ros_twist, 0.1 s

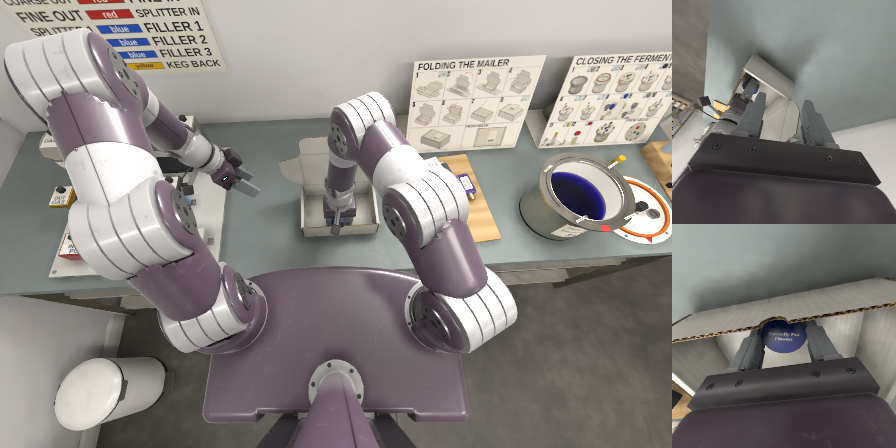R 385 -10 25, -1 -1 -100, -6 100 -1, 56. L 408 231 211, 8 -43 -90, 87 48 -15, 50. Base. Head 0 66. Camera 2 2 865, 40 0 -91, 0 -100 0

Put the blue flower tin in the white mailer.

right_twist: {linear: {x: 0.000, y: 0.000, z: 0.000}, angular: {x: 0.00, y: 0.00, z: 0.00}}
right_gripper: {position: 0.067}
left_twist: {linear: {x: 0.000, y: 0.000, z: 0.000}, angular: {x: 0.00, y: 0.00, z: 0.00}}
left_gripper: {position: 0.050}
cmd_vel: {linear: {x: 0.000, y: 0.000}, angular: {z: 0.00}}
head: {pan: 0.00, tilt: 0.00}
